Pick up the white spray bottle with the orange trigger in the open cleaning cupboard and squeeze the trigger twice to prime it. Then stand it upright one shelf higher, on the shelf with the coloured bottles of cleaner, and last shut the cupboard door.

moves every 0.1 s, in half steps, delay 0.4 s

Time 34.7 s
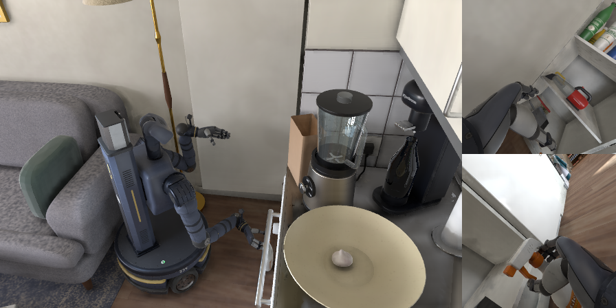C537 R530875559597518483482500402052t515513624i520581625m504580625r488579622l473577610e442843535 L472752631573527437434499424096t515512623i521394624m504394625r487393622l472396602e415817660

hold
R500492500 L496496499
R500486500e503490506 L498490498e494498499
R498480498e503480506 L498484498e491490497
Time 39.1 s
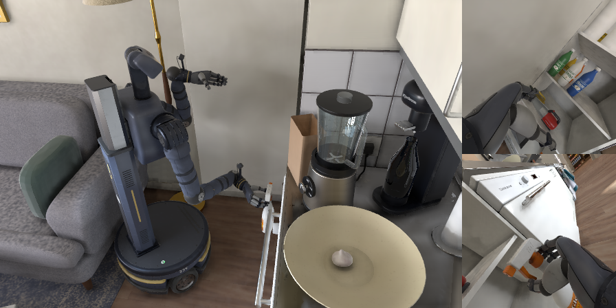C537 R530791559597518482482500402052t515513624i520581625m504580625r487579622l473577610e441762533 L472669631573527437434499424096t515512623i521394624m504394625r487393622l472396602e416734660

R496458501e510456512 L494460499e490468500
R496460501t503511499i502493499r501498500e511456514 L496462499e487470498
R498466500e511456514 L496470499e483476497
R498472498e511466514 L496476499e484484499
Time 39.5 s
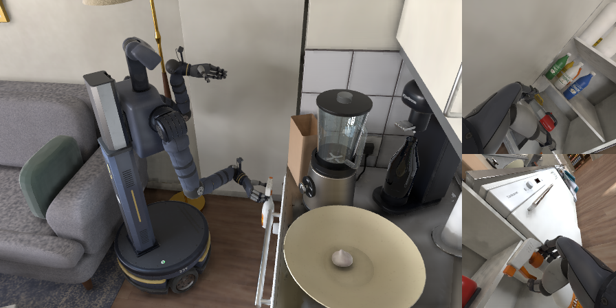C537 R530782559597517482482500402052t515513624i520581625m504580625r487579622l473577610e441753533 L472660631573527437434499424096t515512623i521394624m504394625r487393622l472396602e416725660

R496480499e510478512 L494482499e490490500
R496486501e510488512 L496488499e494496501
hold
L496498499
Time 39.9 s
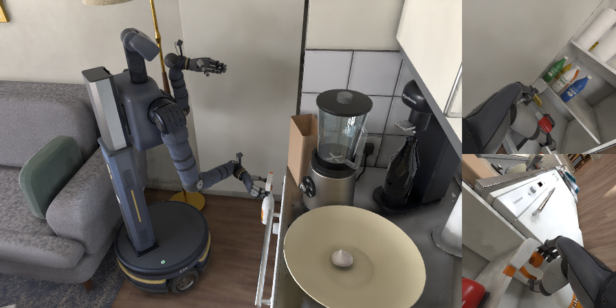C537 R530776559597517483482500402052t514513624i521581625m504580625r487579622l473577610e441744534 L472654631573527437435499424096t515512623i521394624m504394625r487393622l472396602e415719660

hold
R498494498
Rt503510499i501494500
R498490498
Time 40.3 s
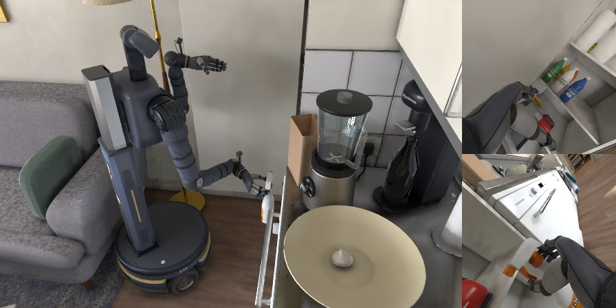C537 R530775559597518482482500402052t514513624i521581625m504580625r487579622l473577610e441743534 L472652631573527437434499424096t515512623i521394624m504394625r487393622l472396602e415718660

R502468498500498498500
R506444497t504511499i501492499
R509424496498498498500t504512499
R511414496498498498500
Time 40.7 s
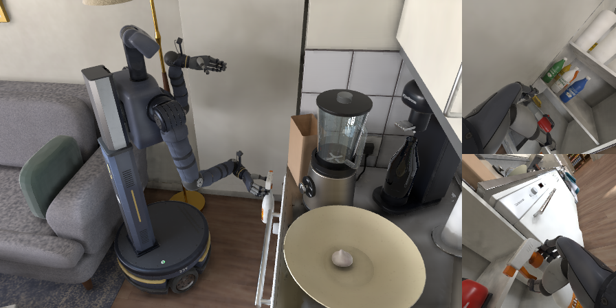C537 R530774559597518482482500402053t514513624i521581625m504580625r487579622l473577610e441743534 L472652631573527437435499424096t515512623i521394624m504394625r487393622l472396602e415718660

R515404495e526494489
R515398495500498498500t505511499e533492490
R515394495e536492496
R515396495500496498500i501494499
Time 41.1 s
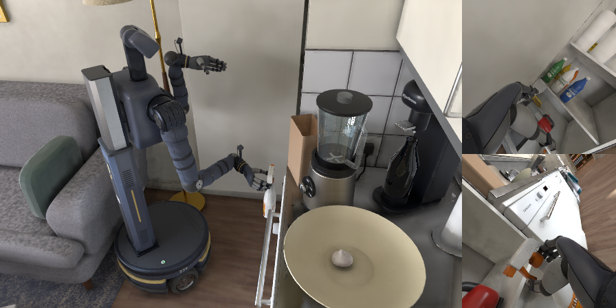C537 R533760559597517484484500401052t514513624i521581625m504580625r487579622l473577610e441743529 L472652631573527437434499424096t515512623i521394624m504394625r487393622l472396602e415718660

R516396497e529494515
R516396497497498496500e521496529
R515394495497498496500
R513398496499498496500
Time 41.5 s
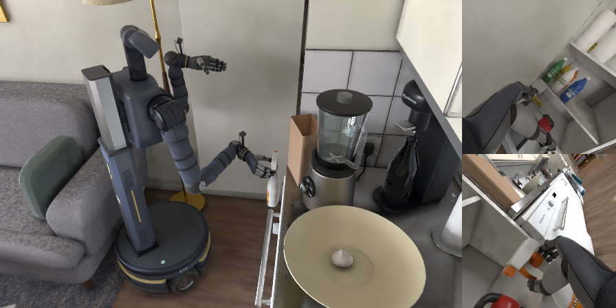C537 R536739558598517486486500401053t515513624i521581625m504580625r487579622l473577610e446742526 L472652631573527437434499424096t515512623i521394624m504394625r487393622l472396602e415718660

R513404496499498496500
R511414496500498498500
R508424497500498498500
R506442499
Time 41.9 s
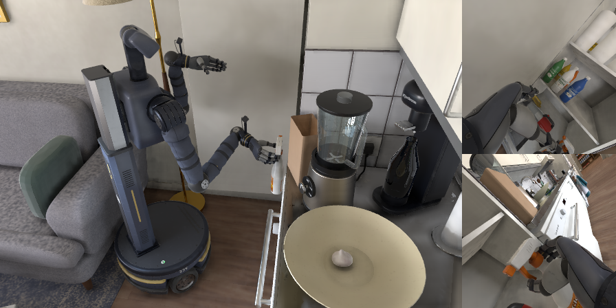C537 R541717557598516487487500401053t515513624i521581625m504580625r487579622l473577610e450741529 L472652631573527437435499424096t515512623i521394624m504394625r487393622l472396602e415718660

R502468500
Rt502512499i501493500r500498499
hold
R494498499
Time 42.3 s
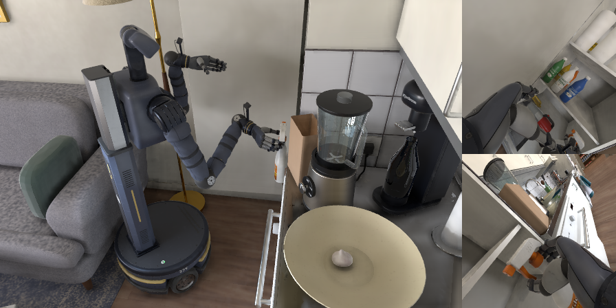C537 R543702556598515489489500401053t515513624i521581625m504580625r487579622l473577610e457739533 L472652631573527437435499424096t515512623i521394624m504394625r487393622l472396602e415718660

hold
Rt504514498i501490499m500497500
Rt505523496i501486498m500495499r500497500
Rt505525495i501485498m500494499
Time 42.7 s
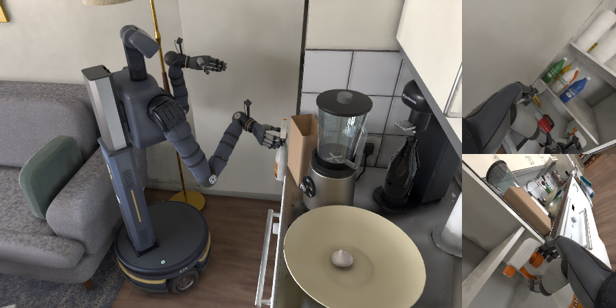C537 R544701556598515489488500401052t514513624i521581625m504580625r487579621l473577610e457738533 L472652631573527437435499424096t515512623i521394624m504394625r487393622l472396602e415717660

Rt505525495i501483497m500493499r500496500l500498500
Ri500482497m500492499r500495499l500496500
Rt505521496i500481497m500492499
Ri500482497r500496499l500497500
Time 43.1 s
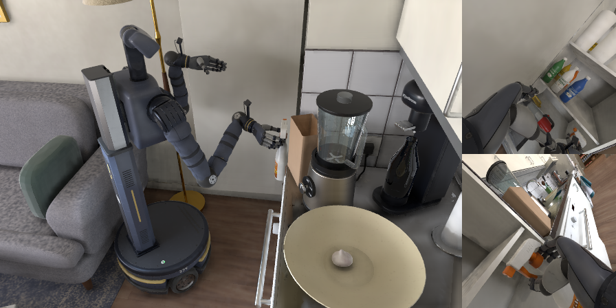C537 R543701556598515489488500401042t514521623i521579625m504577625r487577621l473577610e457738533 L472652631573527437435499424096t515512623i521394624m504394625r487393622l472396602e415717660

hold
Rt506524494i500484497m500495499r500497500
R494496499
R492496499
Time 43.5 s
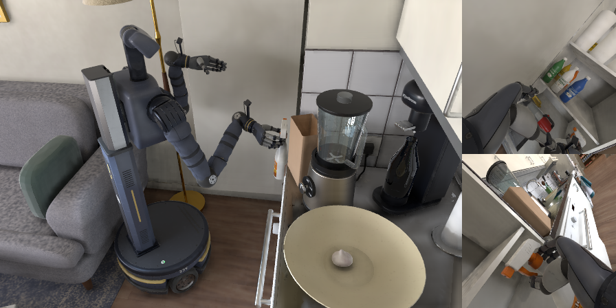C537 R544701556598515489488500401041t514519624i521577625m503575625r487574620l473573610e457738533 L472652631573527437435499424096t515512623i521394624m504394625r487393622l472396602e415717660

hold
hold
hold
R496498499t504517496i501488498m500496499r500498500
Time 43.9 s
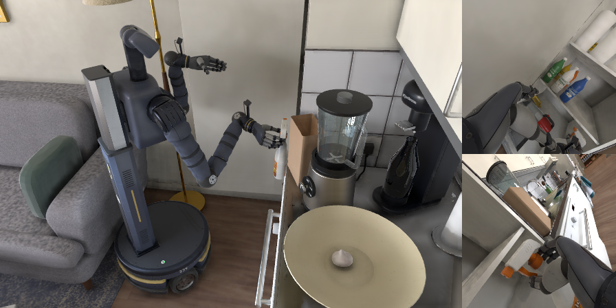C537 R543701556598515489488500401041t515520624i521577625m503575625r487574621l473572610e457738533 L472652631573527437435499424096t515512623i521394624m504394625r487393622l472396602e415717660

Rt501505500i500497500m500499500r500499500
Rt500499500i500501500m500501500r500501500l500501500
Rt500498500i500502500m500502500r500502500l500503500
Rt501501500i501502500m500502500r500503500l500504500
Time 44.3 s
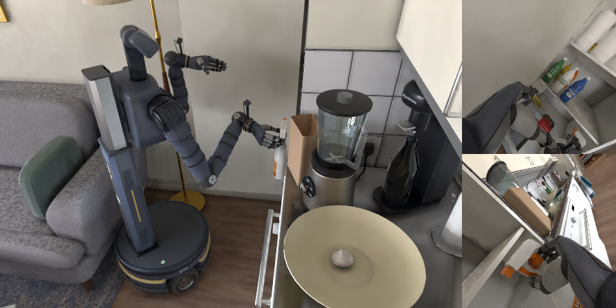C537 R543701556598515489488500401042t514519624i521577625m503575625r487574621l473572610e457738533 L472652631573527437435499424096t515512623i521394624m504394625r487393622l472396602e415717660

Rt502504500i501501500m500501500l500504500
Rt503506500
Rt503507500i501498500m501498500r501499500
Rt504512499i501495499m501496499
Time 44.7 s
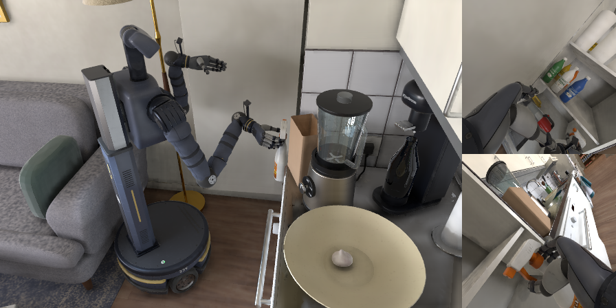C537 R543701556598515489488500401057t512509624i520582626m503580626r486580621l473576610e457738533 L472652631573527437435499424096t515512623i521394624m504394625r487393622l472396602e415717660

Rt504515499i501493499m501495499r501498500
hold
hold
Rt503512499r500497500
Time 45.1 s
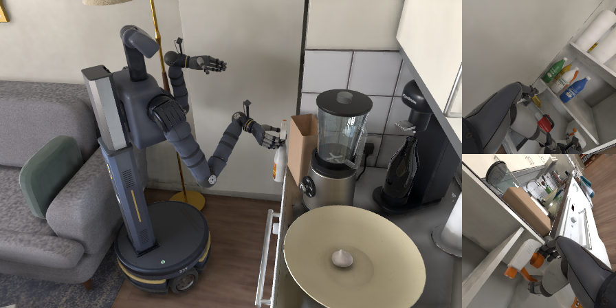C537 R543701556598515489488500401057t512509624i519582626m504581626r487581621l473577610e457738533 L472652631573527437435499424096t515512623i521394624m504394625r487393622l472396602e415717660

hold
R496480501
R498456500500498498500t503509499i502496500
R498430500t504508500
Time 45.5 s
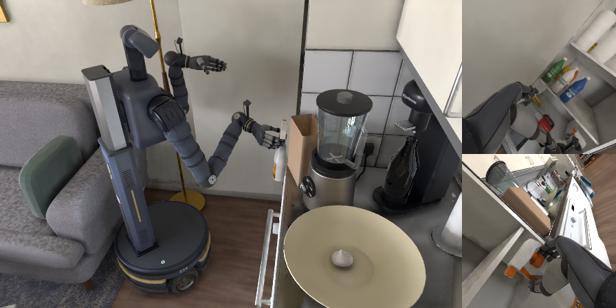C537 R543701556598515489488500401053t512513624i519582625m504580625r487580621l473577610e457738533 L472652631573527437435499424096t515512623i521394624m504394625r487393622l472396602e415717660

R498412500498498500500i502497500r500498500
R498402500498498500500i502496500
R498396500498496498500t504512499i501495500
R498392500t504513499e567454545
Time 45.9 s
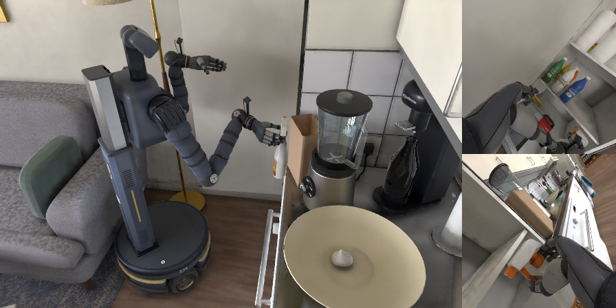C537 R544694557598514489489500401053t512512624i520582625m504580625r487579621l473577610e460737535 L472652631573527437435499424096t515512623i521394624m504394625r487393622l472396602e415717660

R498390500500498498500e571446546
R498390500500498498500e568440549
R498390500498496500500t503511499e564434549
R498390500e560428548
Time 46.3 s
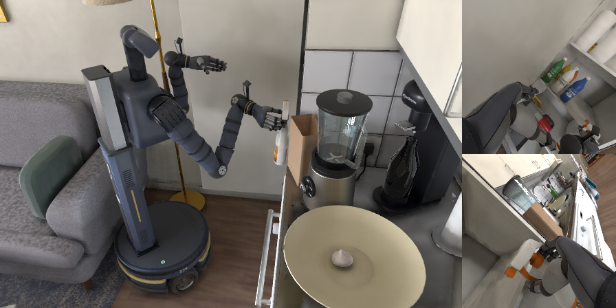C537 R544670557599514491491499400053t513512624i519582625m504580625r487579622l473577610e472730543 L472652631573527437435499424096t515512623i521394624m504394625r487393622l472396602e415717660

R498390500500498498500t503509500i502496500e557424545
R502390500500496498500e552420539
R508392499t504508500e545418537
R530406495500498498500t504511499i502495499e537426526
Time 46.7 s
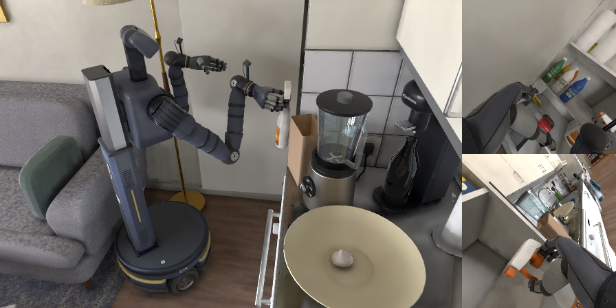C537 R545650557599515493493499400053t512512624i519582625m504580625r487579622l473577610e486716553 L472652631573527437435499424096t515512623i521394624m504394625r487393622l472396602e415717660

R557428490500498498500t504513499i501494499e530442509
R578458484e518464501
R586484480t503511499i501496500e505484507
R580498483t503509499r500498500e501494506
